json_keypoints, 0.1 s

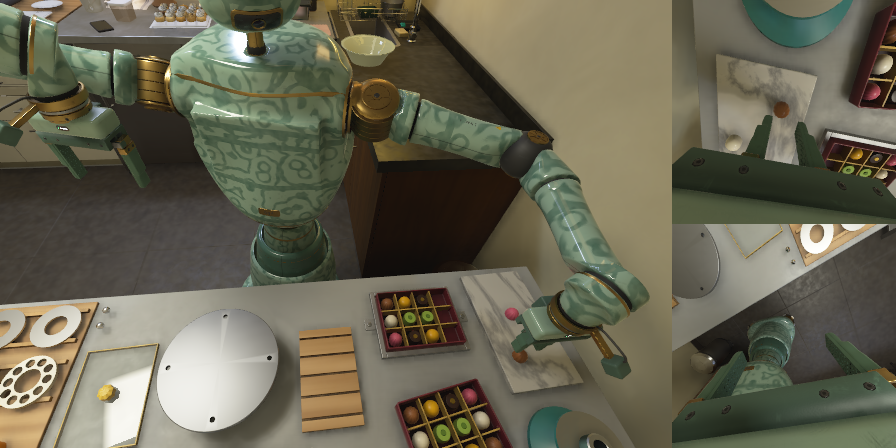R 343 -200 284, 0 1 -100, 0 -100 -1, 110. L 424 601 67, 0 -1 -100, 26 -96 1, 33. Base. Camera 707 243 659, -66 -7 -75, -16 99 4
{"right": {"points": [343.7, -200.8, 404.2, 343.4, -135.0, 284.7, 343.6, -265.0, 283.8]}, "left": {"points": [424.6, 602.3, 187.0, 431.1, 575.4, 67.3, 417.2, 626.1, 66.7]}, "base": [0.0, 0.0, 0.000]}

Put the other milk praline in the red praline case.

{"right": {"points": [343.4, -201.1, 404.3, 343.0, -135.4, 284.7, 343.2, -265.4, 283.9]}, "left": {"points": [427.1, 609.1, 178.5, 434.0, 583.5, 58.5, 420.1, 634.2, 58.4]}, "base": [0.0, 0.1, 0.000]}
